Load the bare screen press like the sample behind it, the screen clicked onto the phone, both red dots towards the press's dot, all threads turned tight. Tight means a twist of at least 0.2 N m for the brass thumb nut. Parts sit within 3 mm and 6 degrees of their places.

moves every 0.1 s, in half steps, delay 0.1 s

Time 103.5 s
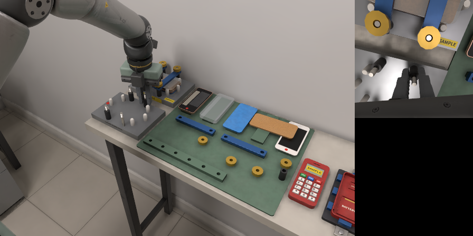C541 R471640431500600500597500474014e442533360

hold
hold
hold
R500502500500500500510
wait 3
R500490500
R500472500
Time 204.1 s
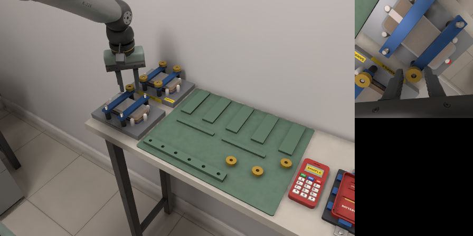C541 R459633440500600500404500471036e417529373

R500500500500382500500
R500500500500382500500
R500500500500384500500
R499500498500384500500
R500500500500382500500
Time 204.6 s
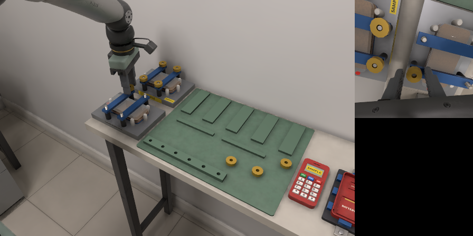C541 R459633440500600500485500401036e425529369

R500500500498382501500
R500500500499382498500
R500502500500382500500
R500500500500384500500
R502500499500384500500e535510483
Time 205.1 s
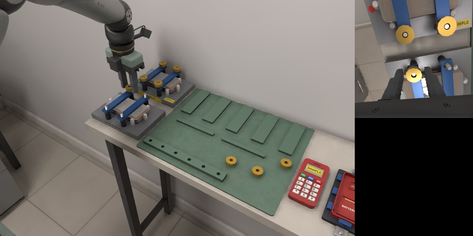C541 R459633440500600500583500444036e433530365

R499500498500382500500
R500500500500382500500
R500500503500382500500
R500500500500384500500
R502502499500384500500
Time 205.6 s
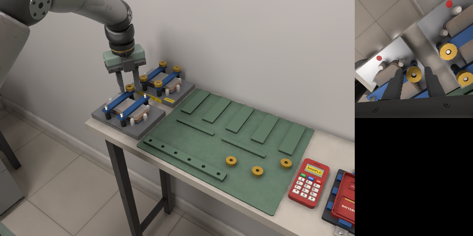C541 R459632440500600500587500550036e442533361

R500500500500382500500e537520486
R500500500500382500500
R500500500500382500500
R497502500500382500500
R500500500500382500500
